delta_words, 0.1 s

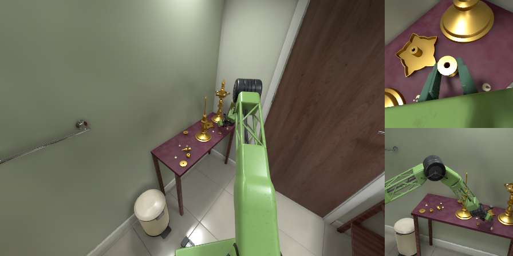R 270 767 1133, -22 68 70, 95 0 30, 33. Base. Head -9 35. Camera 1504, 0 58 81, 100 0 0

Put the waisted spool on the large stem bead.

R left 12 up 47 near 17 tipnear 1 ccw 2 tipleft 1 close 33 B500500500 E501500
